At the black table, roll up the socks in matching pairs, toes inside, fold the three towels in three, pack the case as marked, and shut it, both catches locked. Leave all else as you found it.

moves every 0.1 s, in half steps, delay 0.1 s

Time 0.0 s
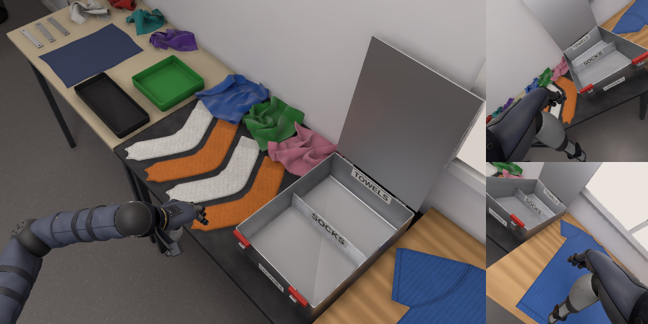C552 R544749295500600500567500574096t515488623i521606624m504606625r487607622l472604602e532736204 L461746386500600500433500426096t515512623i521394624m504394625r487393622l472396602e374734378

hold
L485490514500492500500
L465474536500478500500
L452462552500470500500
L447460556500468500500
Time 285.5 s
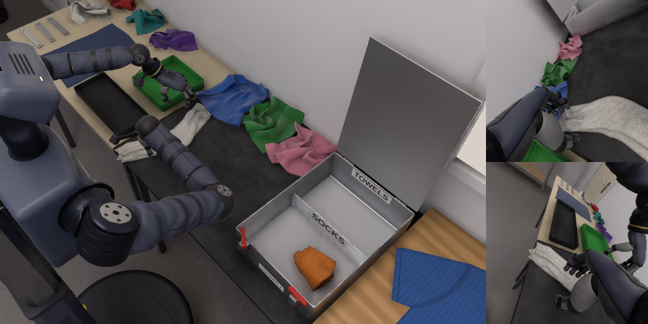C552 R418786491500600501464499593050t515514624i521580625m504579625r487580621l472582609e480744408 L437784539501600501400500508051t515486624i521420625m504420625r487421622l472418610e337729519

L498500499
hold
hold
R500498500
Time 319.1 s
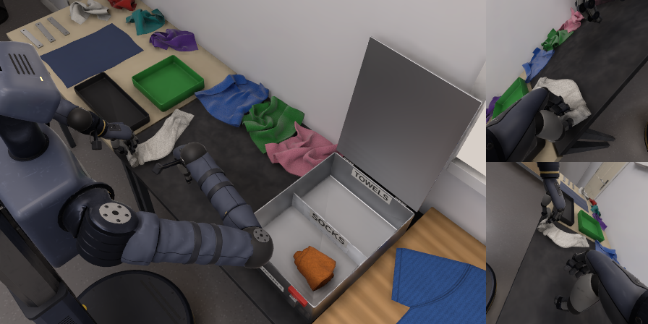C552 R450785463500600500460500592050t515514624i521580625m504579625r487580621l472582609e501737373 L396802498495600498411495456000t516456622i521440625m504441624r488445621l472442609e304720507

L536496518487498525500m501508497l500501500
L536500518487498525500i499515495
L535506517488498524500e562540516
L535510517490498518500
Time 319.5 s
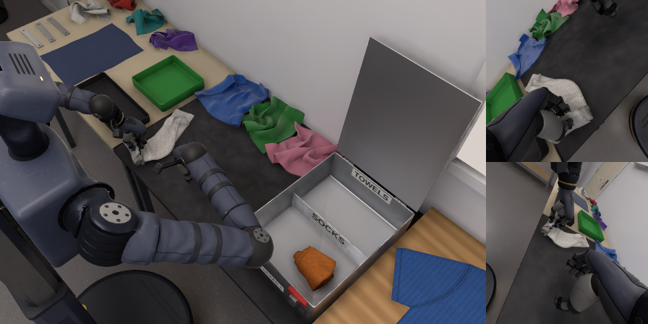C552 R450785463500600500460500592050t515514624i521580625m504579625r487580621l472582609e501737373 L402801501477597488414474456000t516456622i520440625m504442625r488445621l473443609e315730510

L530512513499498502500t503477489m500508497
L525512510506498487500i500515494r500501500
L516516509511496481500t503476488l500501500
L513520506513496478500i500516494
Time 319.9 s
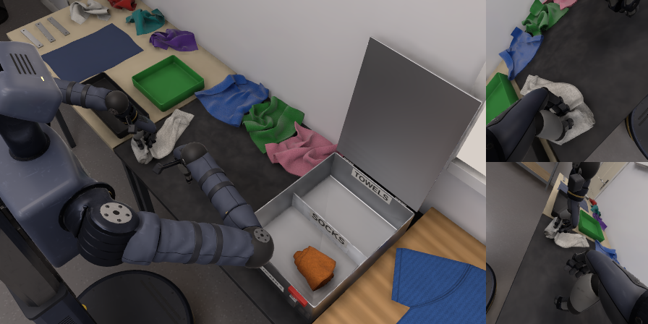C552 R450785463500600500460500592050t515514624i521580625m504579625r487580621l472582609e501737373 L409803504474595486416470455000t515457622i520441625m504442625r488446621l473444609e322735511

L508524506513496478500m501509496
L503522502511498481500
L500514500506498487500
Lr500501500
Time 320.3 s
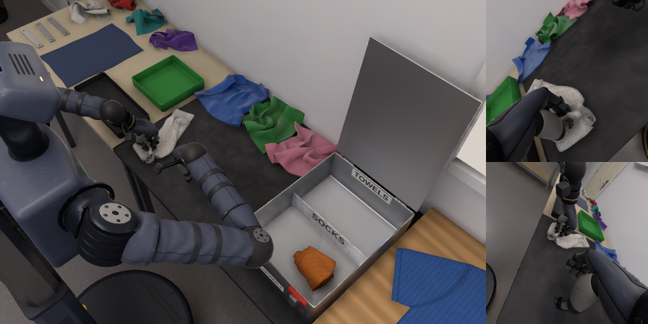C552 R450785463500600500460500592050t515514624i521580625m504579625r487580621l472582609e501737373 L411808506489599494414487451000t516456622i521440625m504442625r488446621l472445609e318736509

L500504500
hold
L500504500500500500500
L502504501502500497500t502486494i499511496m501504498r500497500l500497501
